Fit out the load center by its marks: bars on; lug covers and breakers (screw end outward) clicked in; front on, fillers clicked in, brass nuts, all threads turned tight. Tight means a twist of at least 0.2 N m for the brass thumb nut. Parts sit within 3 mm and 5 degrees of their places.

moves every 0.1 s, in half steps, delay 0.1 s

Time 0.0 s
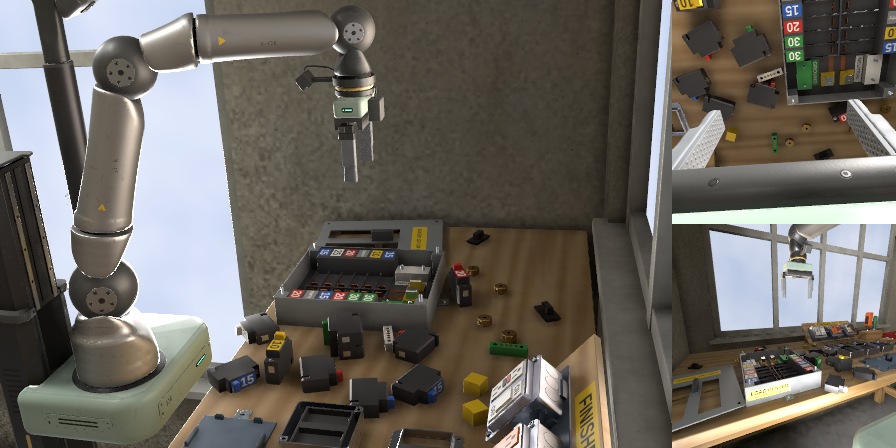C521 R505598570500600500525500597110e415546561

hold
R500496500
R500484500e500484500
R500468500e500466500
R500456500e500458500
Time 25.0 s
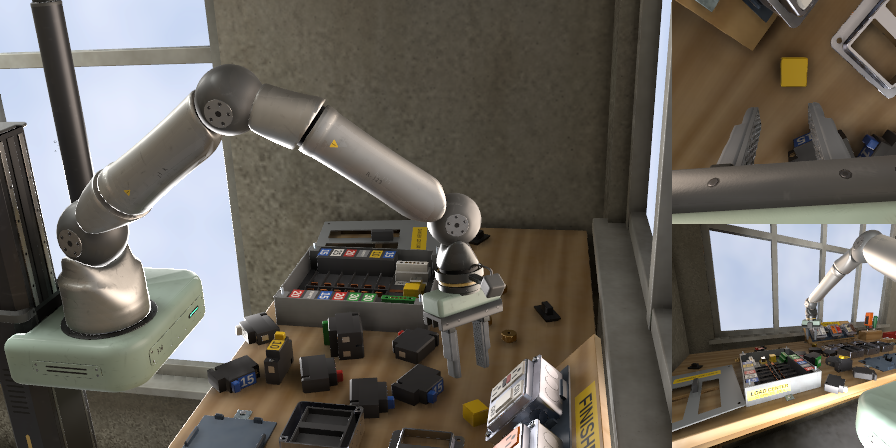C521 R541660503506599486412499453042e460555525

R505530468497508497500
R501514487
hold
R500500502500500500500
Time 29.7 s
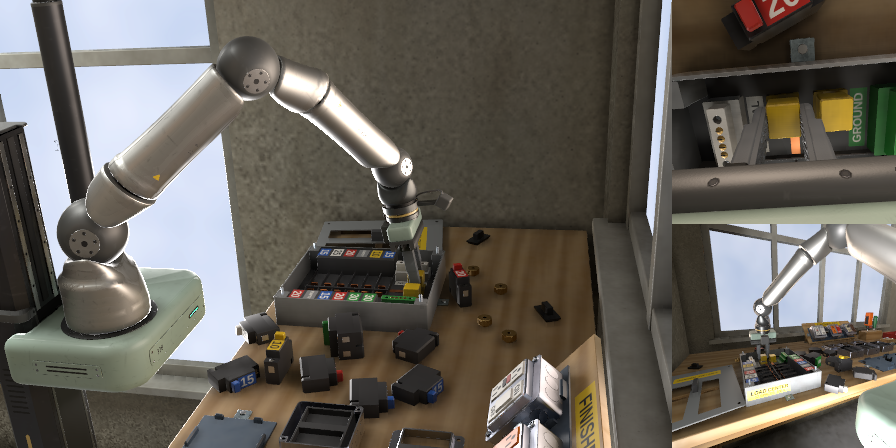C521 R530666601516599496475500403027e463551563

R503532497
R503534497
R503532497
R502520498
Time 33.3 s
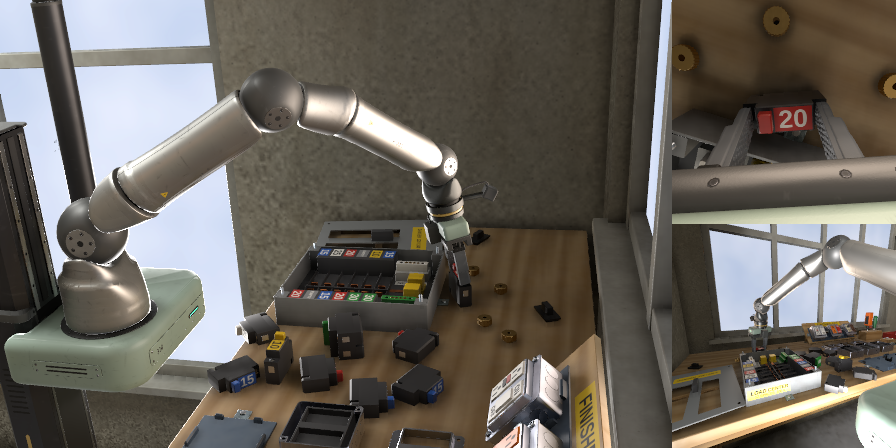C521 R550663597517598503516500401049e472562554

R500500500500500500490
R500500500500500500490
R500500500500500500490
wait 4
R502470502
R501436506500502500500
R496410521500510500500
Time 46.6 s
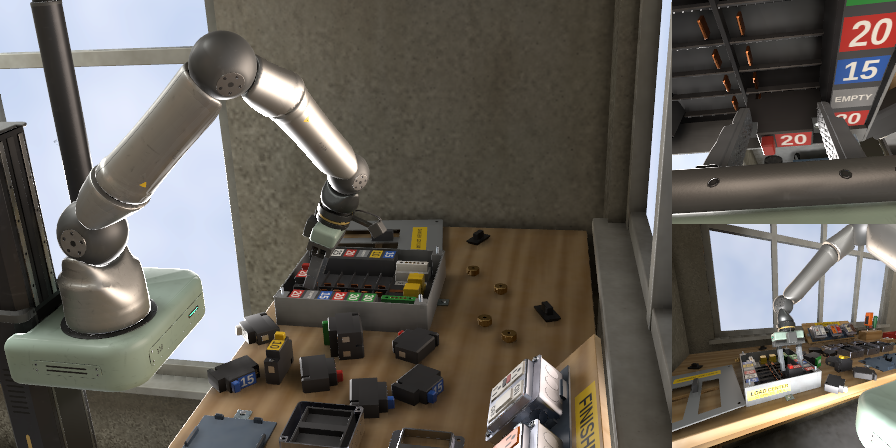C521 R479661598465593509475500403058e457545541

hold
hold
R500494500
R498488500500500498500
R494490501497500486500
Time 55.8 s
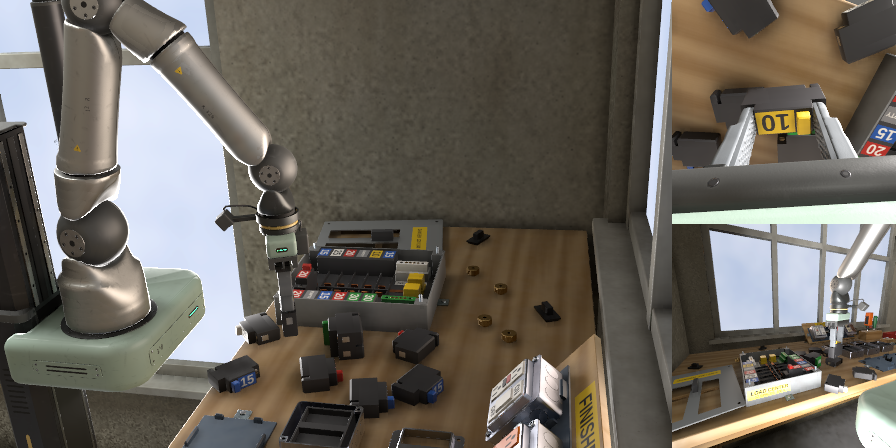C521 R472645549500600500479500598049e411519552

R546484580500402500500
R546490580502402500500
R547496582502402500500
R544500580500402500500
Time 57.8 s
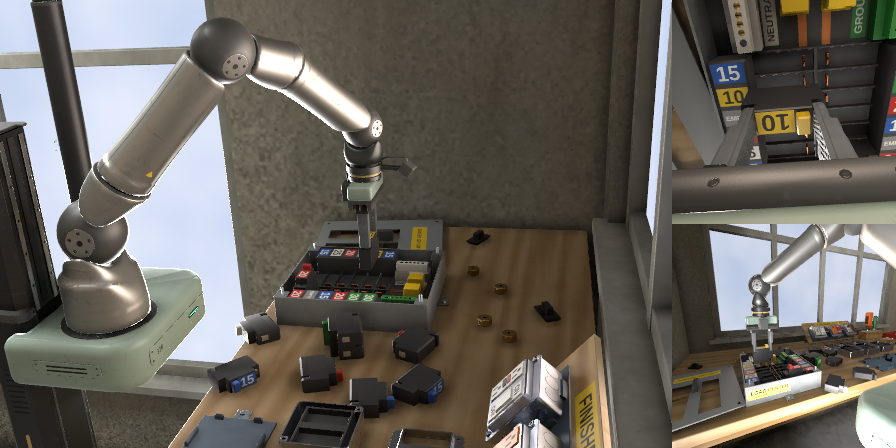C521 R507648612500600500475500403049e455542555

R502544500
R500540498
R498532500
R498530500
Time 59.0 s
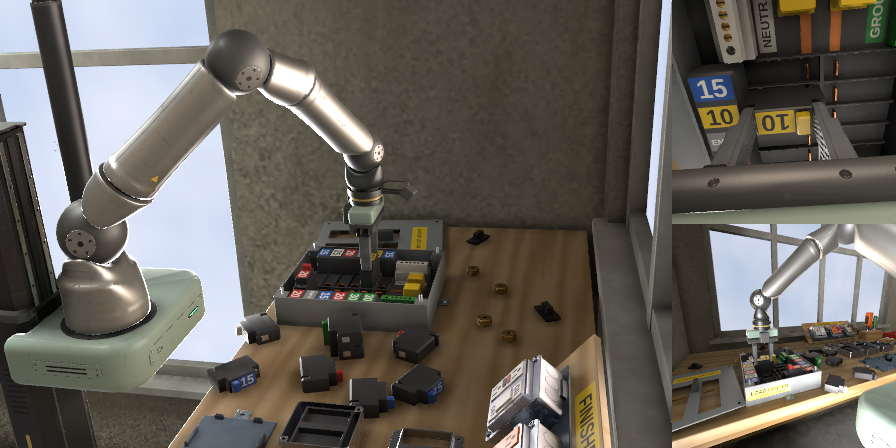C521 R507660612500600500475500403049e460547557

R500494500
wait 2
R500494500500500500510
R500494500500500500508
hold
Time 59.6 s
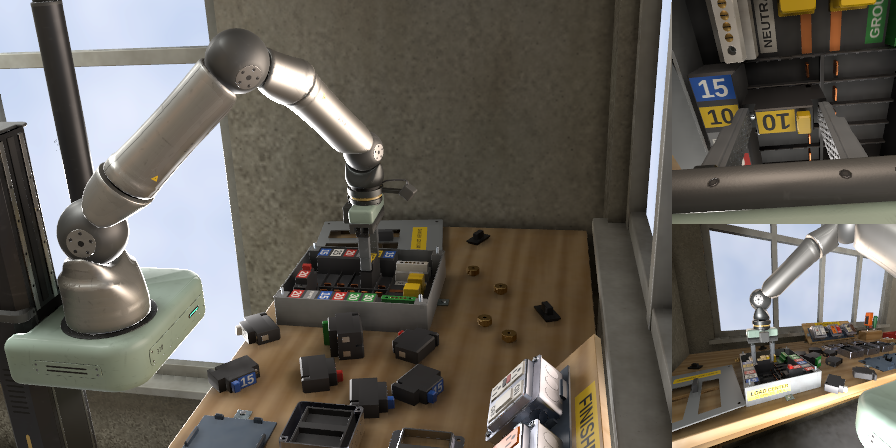C521 R507659612500600500475500403059e460546557

hold
R500486498
R497458497
R482450473505506503507
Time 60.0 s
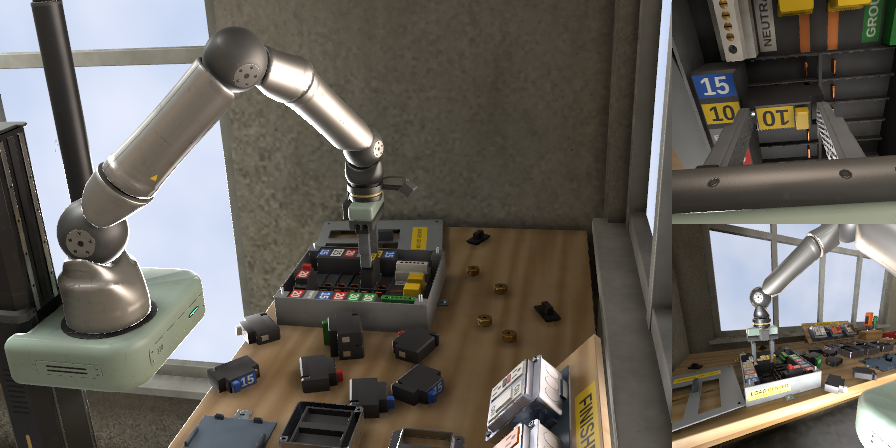C521 R507656611500600500475500403057e459546557

R458464438512516510500
R439484409518522515500
R433498400520524516500
R431508398518526517500
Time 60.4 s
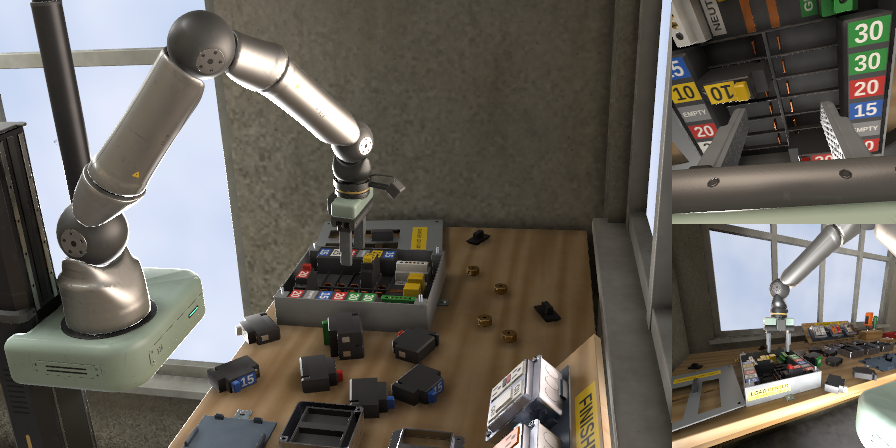C521 R497650597493599510463507407064e449538545

R431512398516526519500
R431514398517524521500
R433516398517522521500
R433516400517522521500
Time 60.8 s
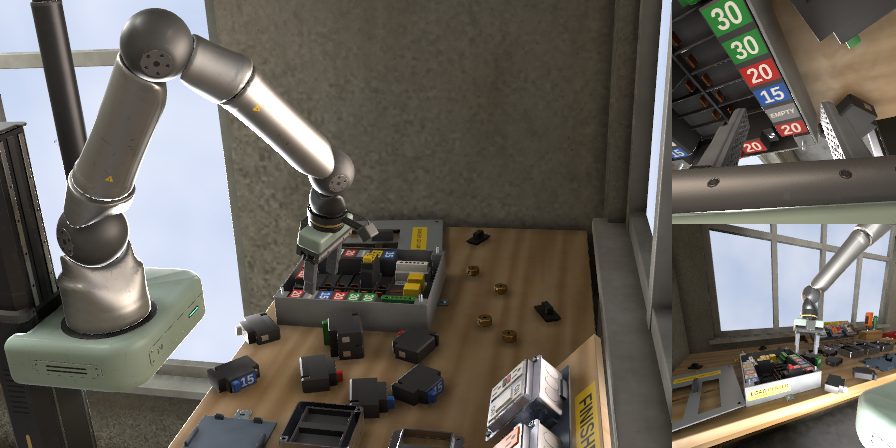C521 R484652577484596524446512416064e437534527

R431518400515524521500
R431520400513524524500
R433522400511522524500
R433524400511520524500
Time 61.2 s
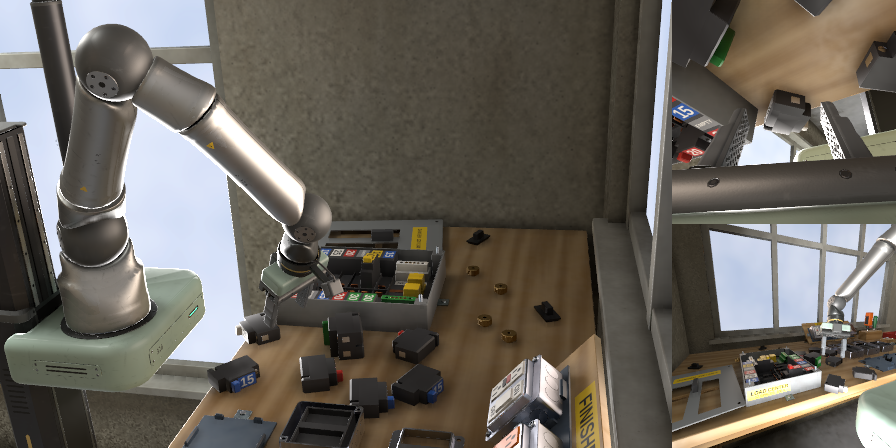C521 R467656552474588540429510431064e426537510

R433526402511518524500
R442526414509516523500
R457526434506514519500
R473520459505508511500
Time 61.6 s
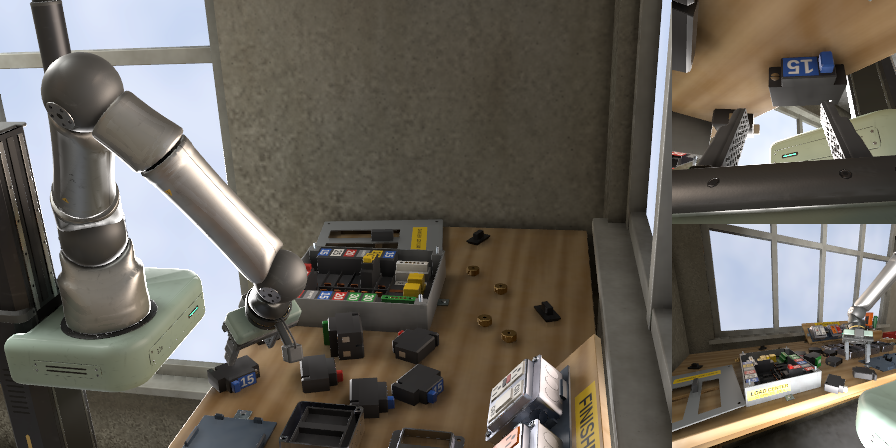C521 R453662532466579552418503442064e418543497

hold
hold
R500500500
hold
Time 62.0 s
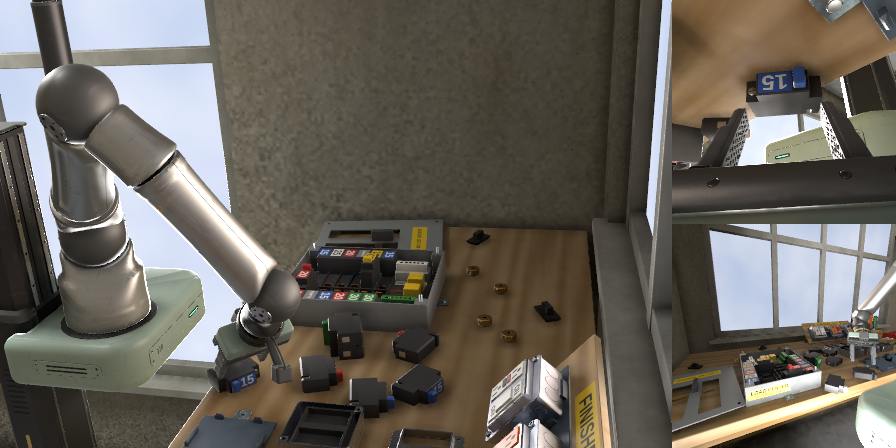C521 R451664528465577554417501444064e417546493

R500500500
R500502502
R502520500498498502500
R502538498
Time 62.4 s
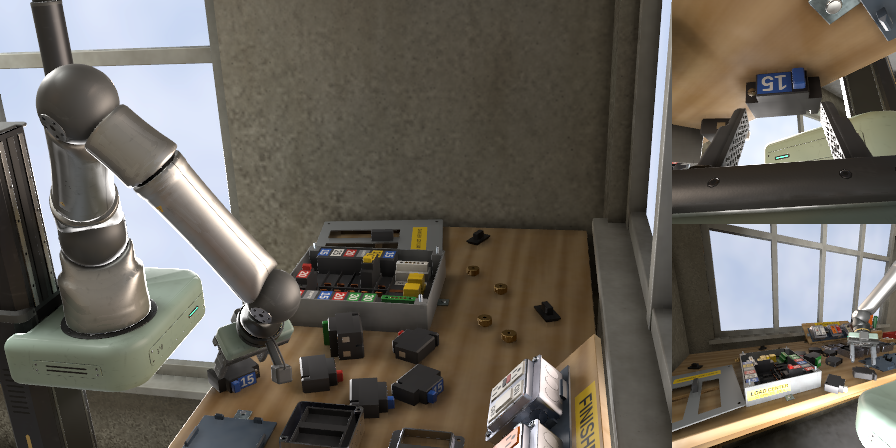C521 R451665528464577553417501444064e417546493

R502540498
R500530498
R502516500
hold
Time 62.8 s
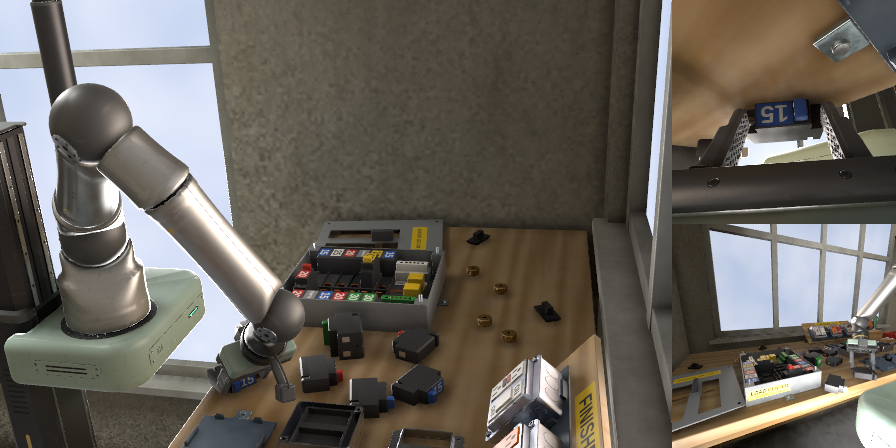C521 R451672528463577553418500443064e422552489

R500500500
R500500500500500500460
R500500500500500500460
R500500500500500500460
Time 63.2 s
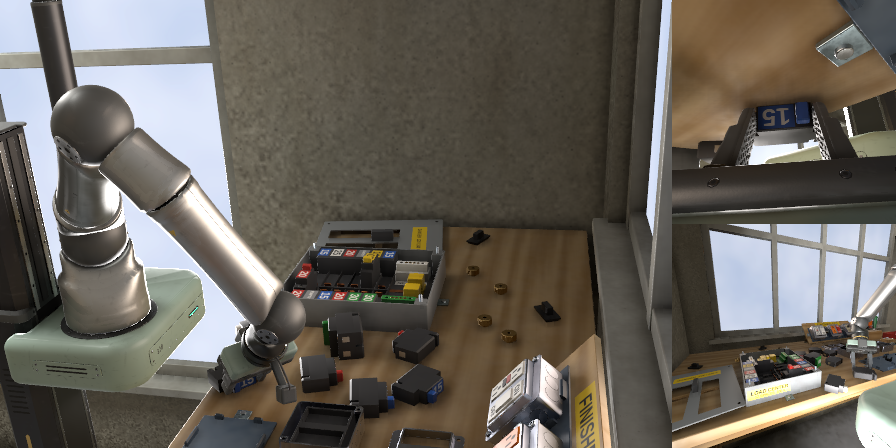C521 R451672528463577553418500443049e422553489

R500500500500500500490
R500500500500500500490
R500500500500500500490
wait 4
R504480507495504507500
R511460520489512515500
R521448540479528527500
R531444559470542539500
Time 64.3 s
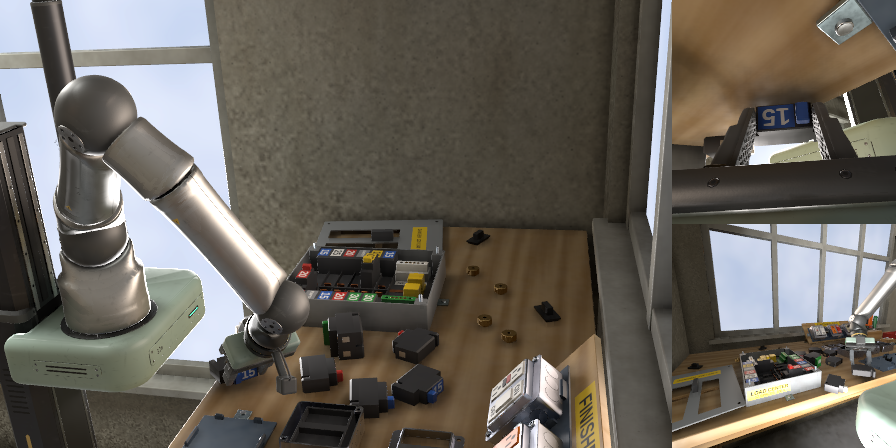C521 R452668530461577551415493447049e423549493

R538442571461550547500
R541442577456554551500
R544444578451556550500
R544446580449556548500
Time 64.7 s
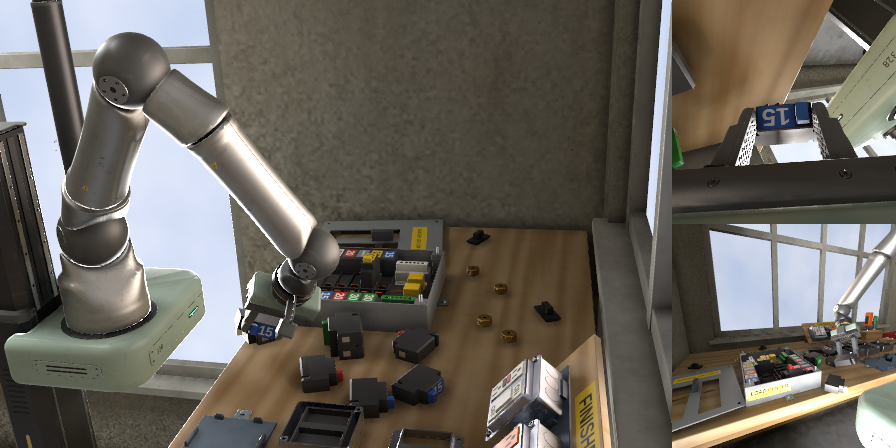C521 R460655545453576544412453488049e433539512

R542448581449556546500
R542452579447556546500
R541458577444554545500
R544462578442554541500
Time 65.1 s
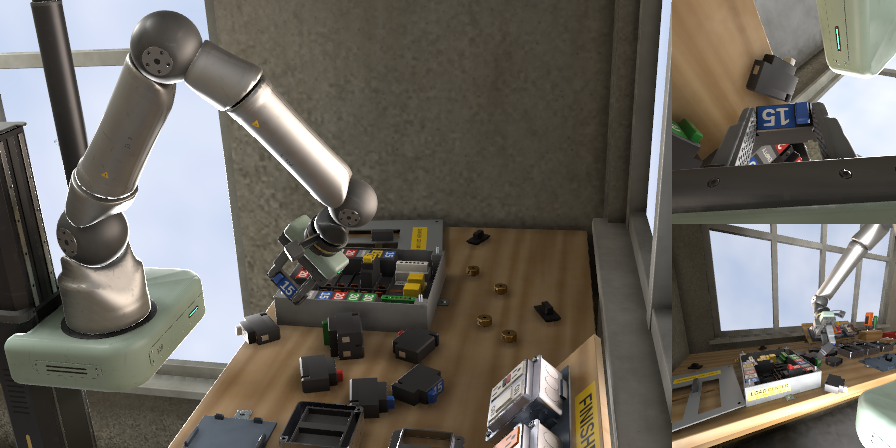C521 R470644562443574536441433545049e441535531

R542468579439554540500
R542474579439552538500
R544484578436550535500
R541498577435548533500
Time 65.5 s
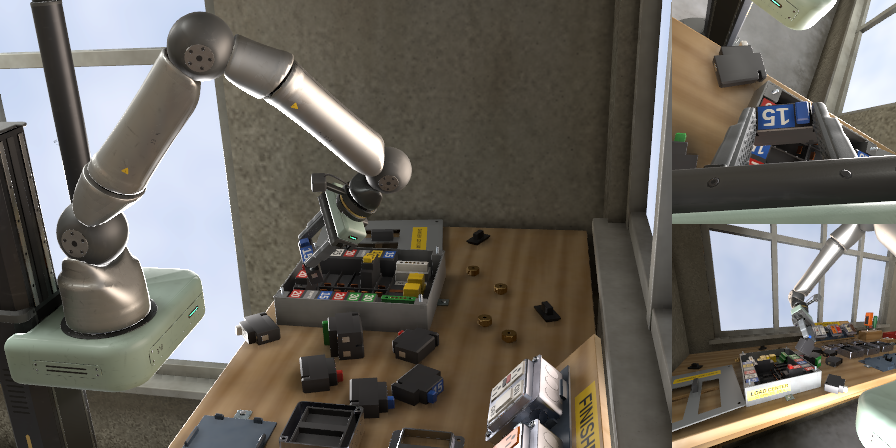C521 R479636580433570527487454588049e450539545

R533522566444542527500
R525542550457532520500
R514546528476518511500
R506538511491508504500
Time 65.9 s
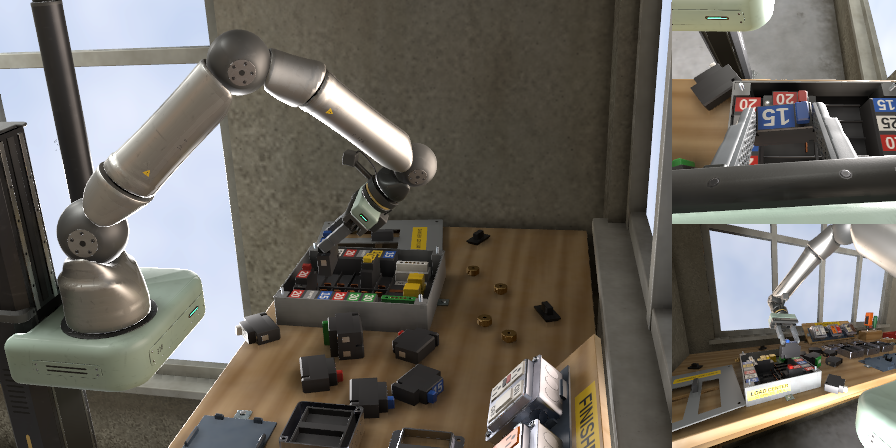C521 R487640595427565520522495597049e462548559

R502522502
hold
hold
hold
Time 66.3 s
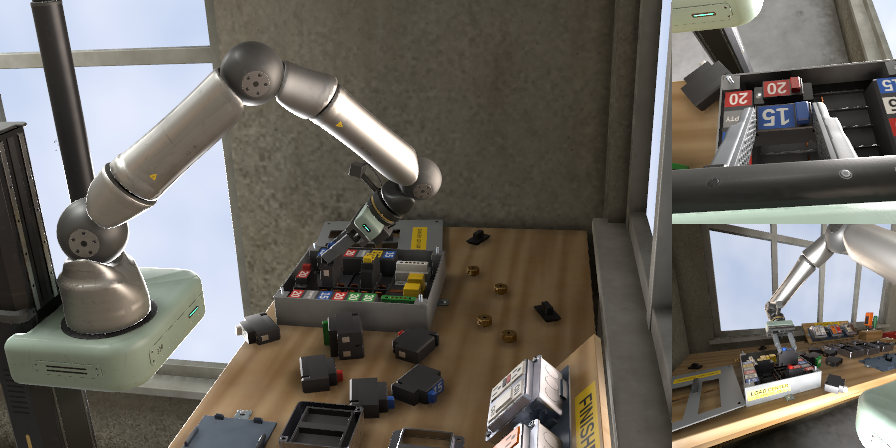C521 R488646596426564519525500597049e465552560

hold
R500518498
R499536496
R500542498500500502500
R500538500
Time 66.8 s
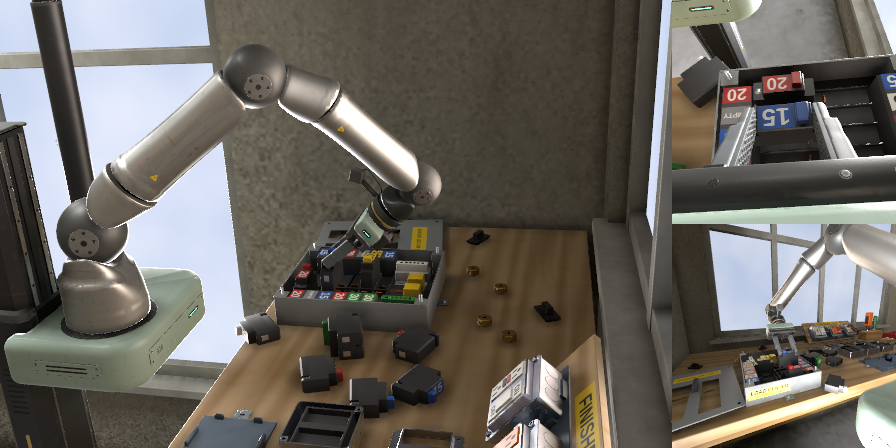C521 R488650596426564520525500597049e466554560

R500532500
R500528500
R496526501
R492524502
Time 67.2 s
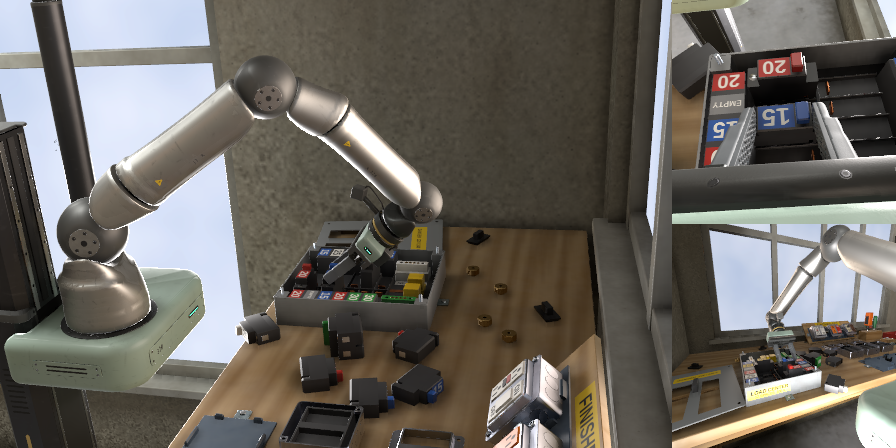C521 R488657596426564520525500597049e470558560

R492524500
hold
R494514499
R498504498
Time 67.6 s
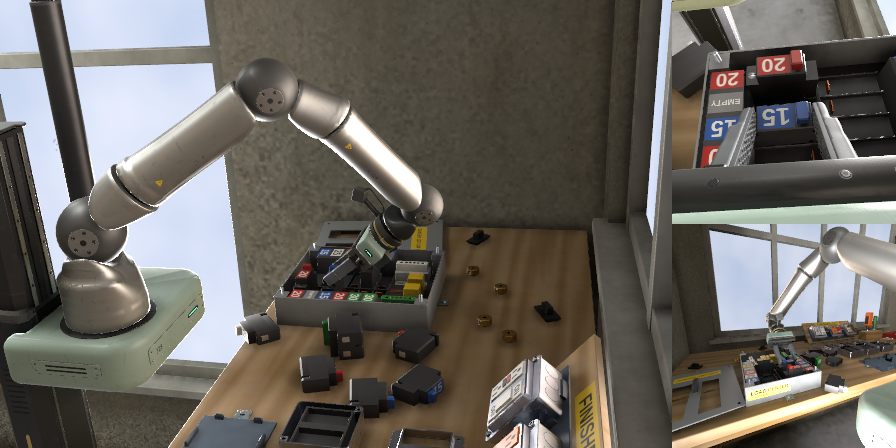C521 R488658596425563520525500597049e470559560

R500500498
R502496498
R502494498
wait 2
R502494498498500498510
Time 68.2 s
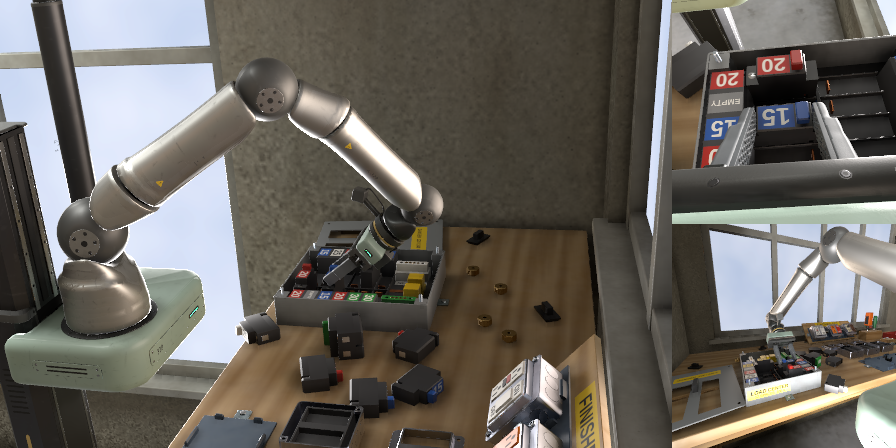C521 R488658596425563520525500597049e470559560

R502494498498500498508
hold
hold
R500486500
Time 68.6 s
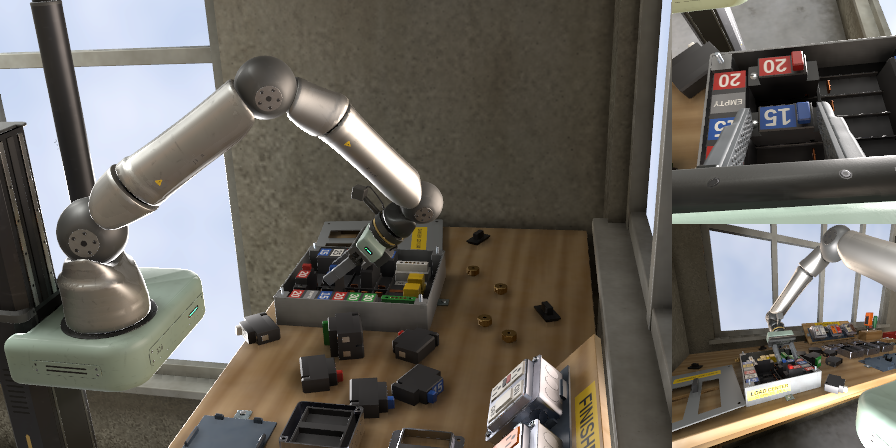C521 R488657595426564519525500597057e469558560

R498460498502500502500
R498446474502496502500
R501450430500488500500
R500464396500484498500
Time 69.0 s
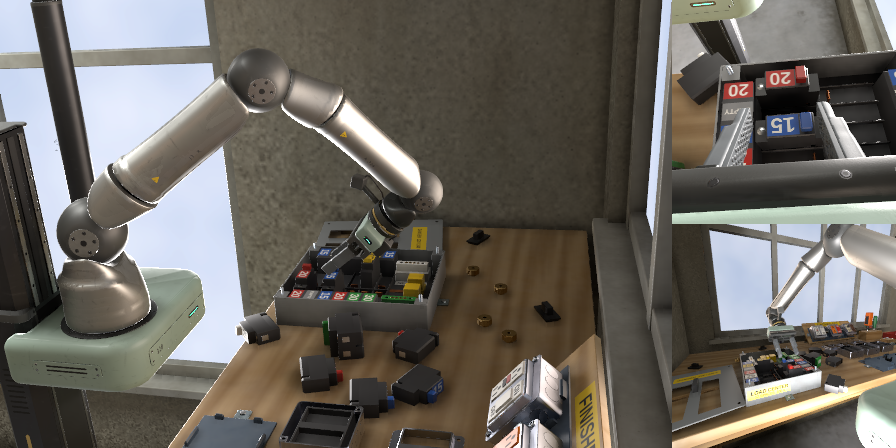C521 R488651595425564519525500597057e466554559

R501482381500482498500
R500498377500480500500
R502510377500480500500
R500520377498480500500
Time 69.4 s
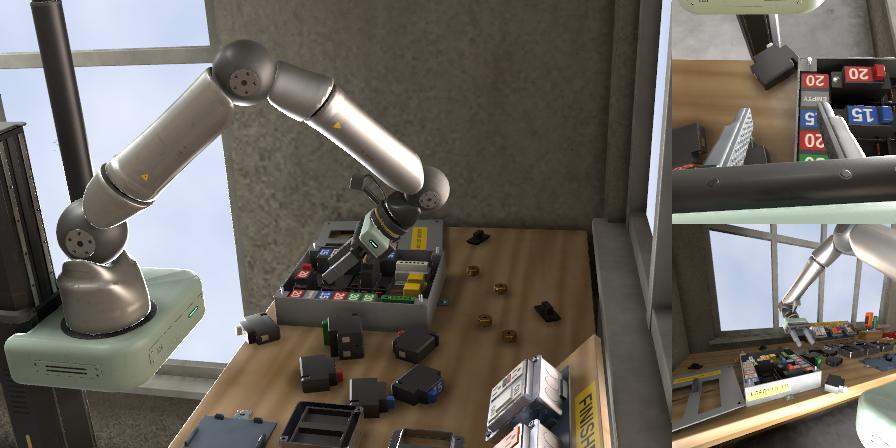C521 R488645568424565509511499599057e463550551

R500530379498480500500
R500544389498482500500
R501558402498484500500
R501562430500488500500
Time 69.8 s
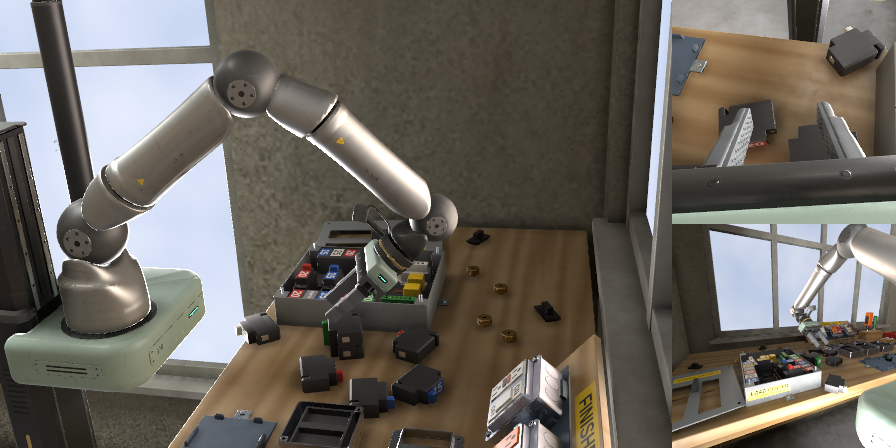C521 R488651542423564498497500600057e465554543

R500556461500494500500
R499538486
R500518498
R500504500
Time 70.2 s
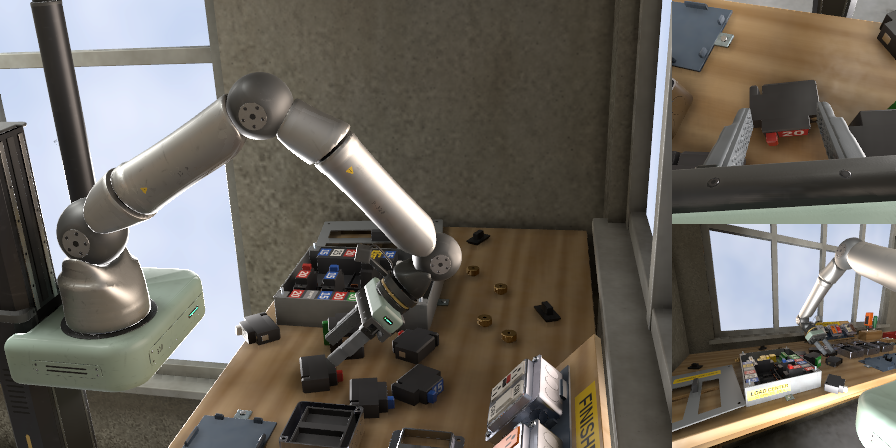C521 R488663531423564493491500600057e469561539

hold
hold
R500522502500498500500
R502542502500496500500
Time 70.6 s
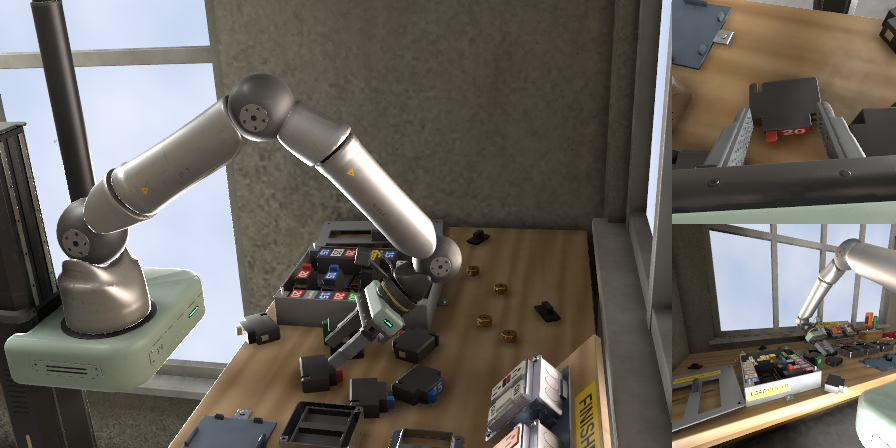C521 R488663531424564493491500600057e469561539

R502542502
R500530500
R500516500
hold
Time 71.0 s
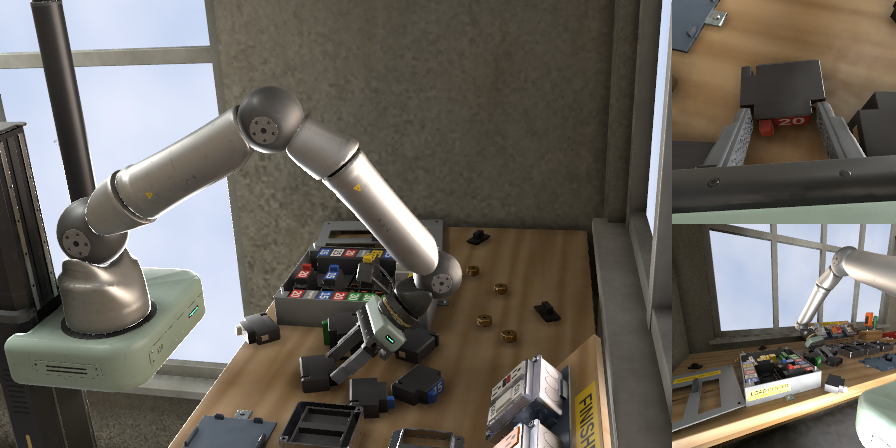C521 R488671532424564492490500599057e473566539

hold
R500500500500500498460
R500500500500500500460
R500500500500500500490
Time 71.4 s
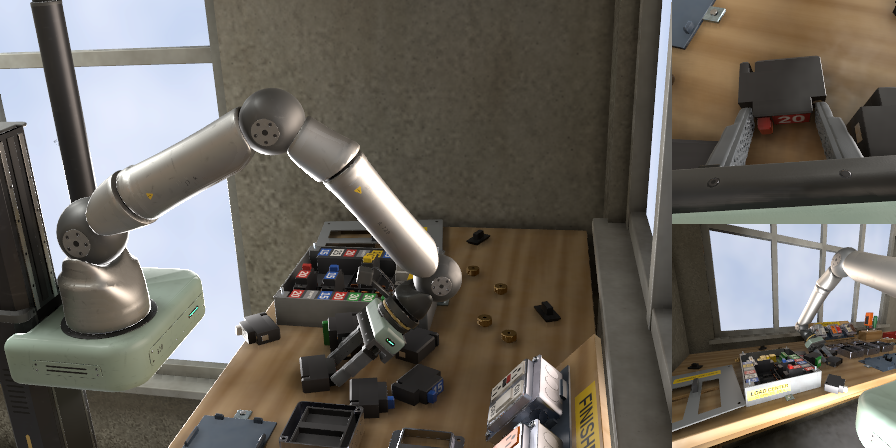C521 R488672532424564492490500599049e473567539

R500500500500500500490
R500500500500500500490
hold
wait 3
R502466500
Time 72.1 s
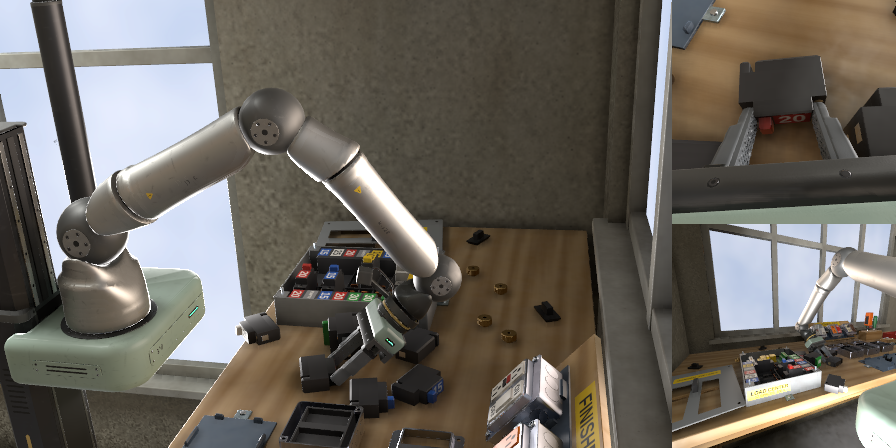C521 R488672532424564492490500599049e473567539

R505430503504498499500
R515404511510492500500
R529394518519486502500
R544392531531478501500
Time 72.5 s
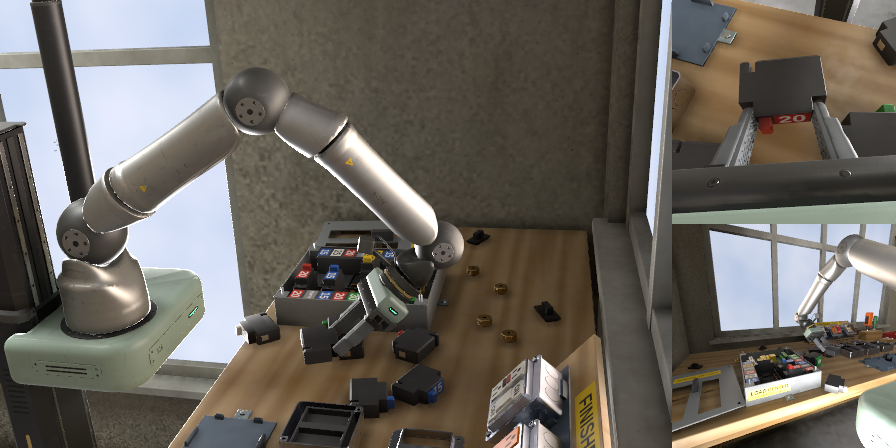C521 R491656533425565492485495599049e468559539

R554400541541468501500
R561416556555458500500
R564430566566450500500
R557448572571444497500
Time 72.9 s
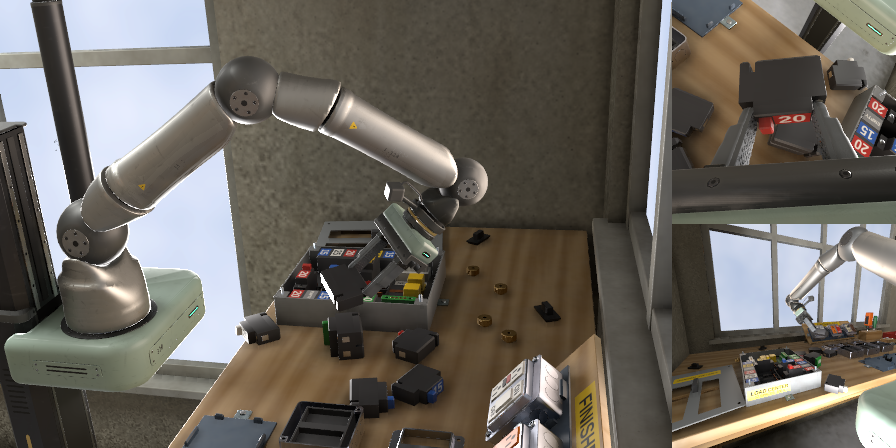C521 R503635544426568496460461583049e465555540

R547464574573442496500
R534476572572440494500
R526488572574440492500
R511496571572440490500e510516488
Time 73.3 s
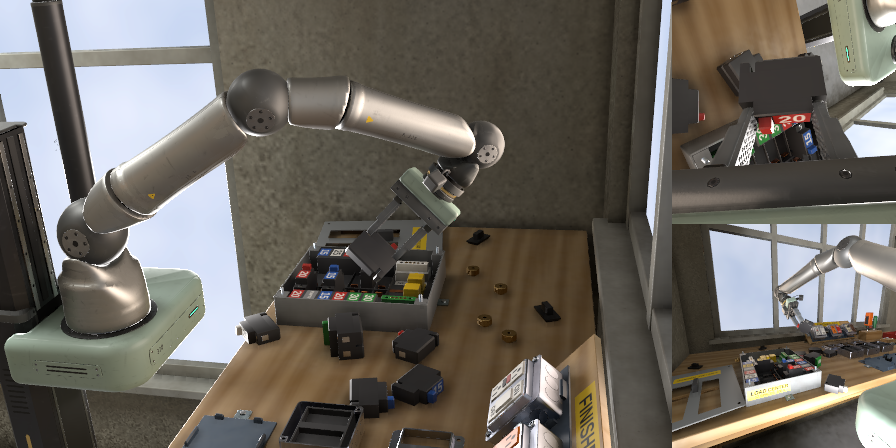C521 R513627560430571502431432525049e469560540

R501504569572438490500
R488510568569438489500
R479516570569438487500
R464522569568436485500
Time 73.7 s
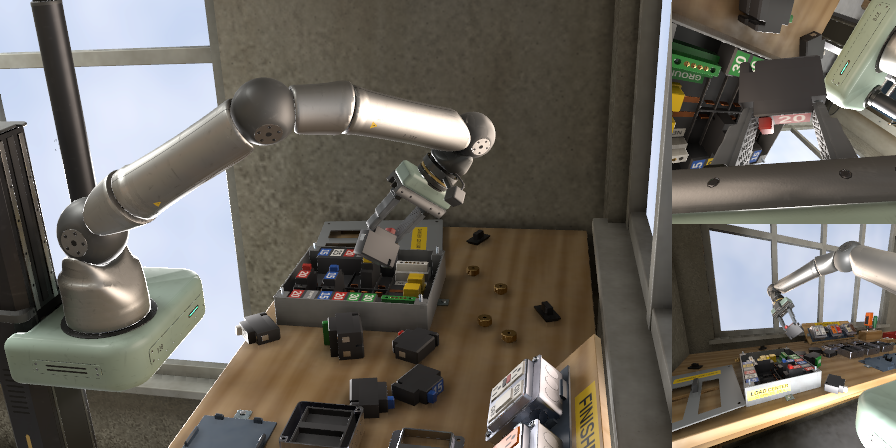C521 R512629576433574508432443455049e470562538

R453528566566436484500
R444536561562440484500
R440540552554448486500
R451540537539464489500
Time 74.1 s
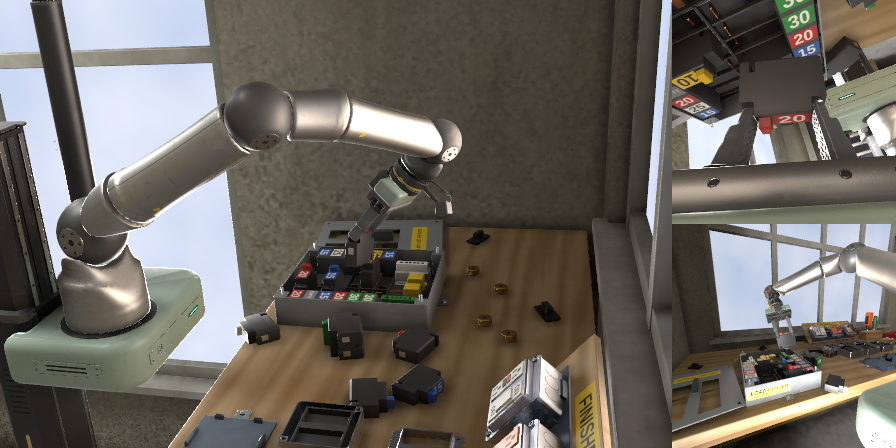C521 R501636590437576514461484409049e469563532

R466534522523478493500
R484520510510490498500
R496506501502498500500
hold
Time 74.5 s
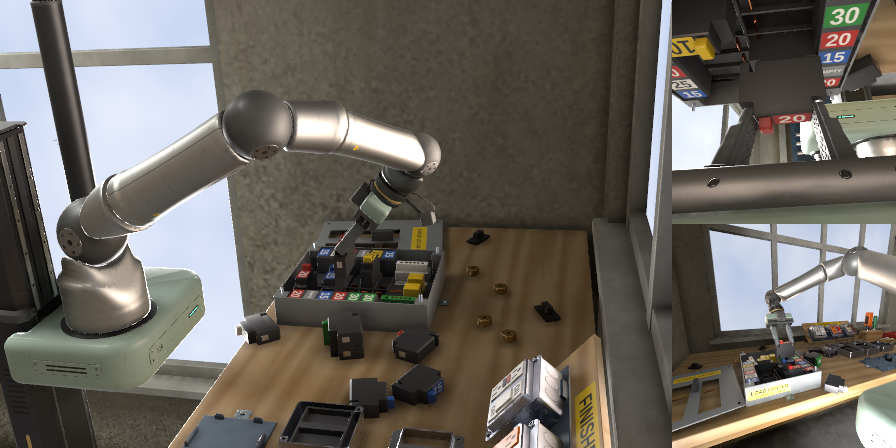C521 R495642594438576516475500403049e469565527

R500500500500500500500
R500502500
R502518498
R502536498
R502544500
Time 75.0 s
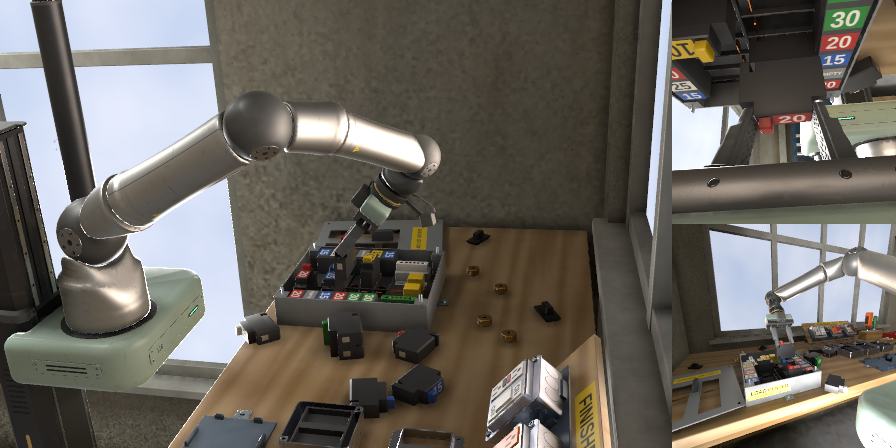C521 R495644594438577516475500403049e469566527

R500542500498500500500
R500538500
R500536500
R500530500e509522494
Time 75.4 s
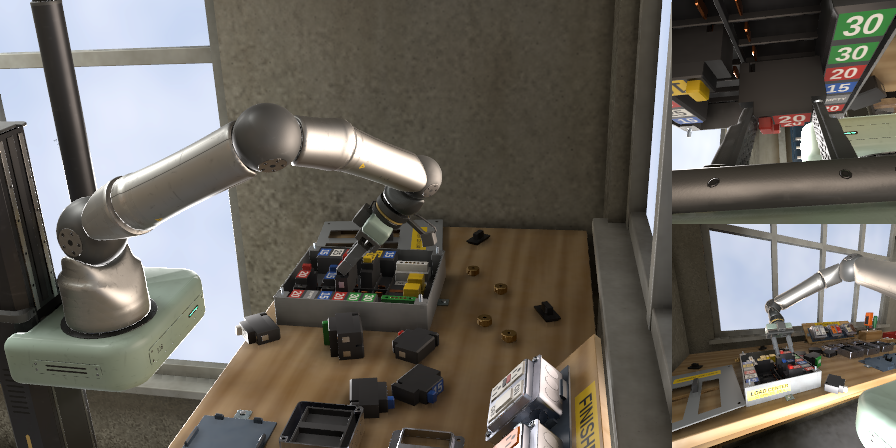C521 R495653594438576516475499403049e472570528

R498526500
R496526501
R494526501
R492526502
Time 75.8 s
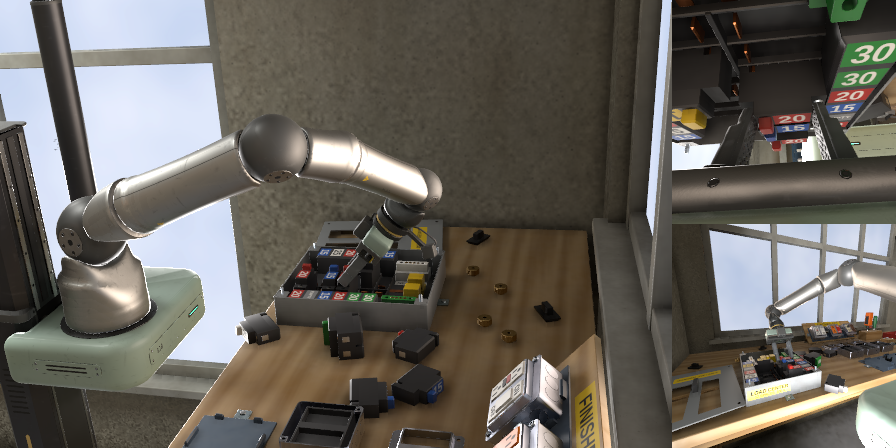C521 R495658594438576516475500403049e474574527

hold
R496516499
R498506498
R500500498
R502494500
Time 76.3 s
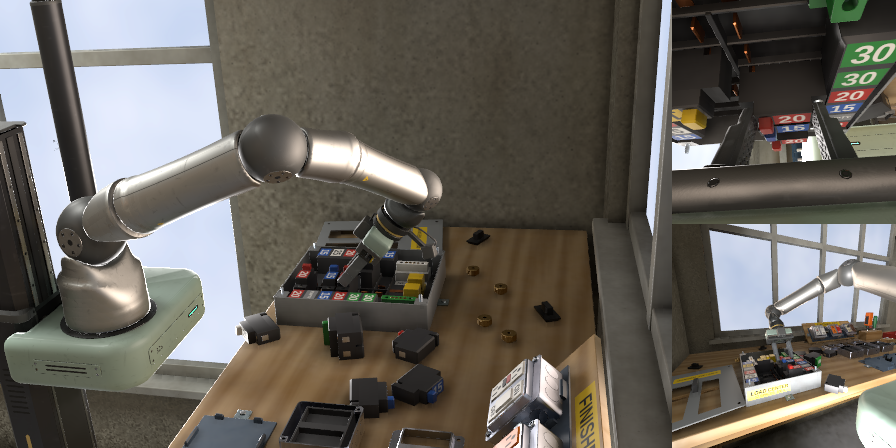C521 R495658594438576516475500403049e474574527

hold
hold
R502494500500500500510
R502494500500500500508
hold
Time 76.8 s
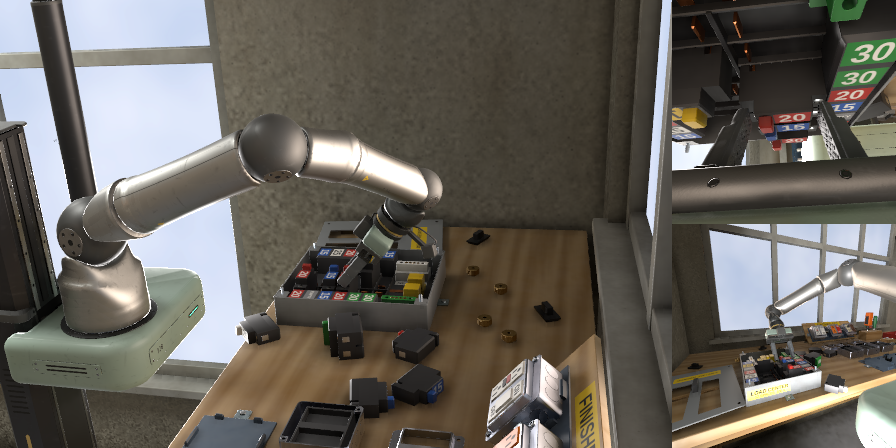C521 R495657594438576516475500403059e473574527

hold
R500486498
R498458498498502498500
R498448480486514493515
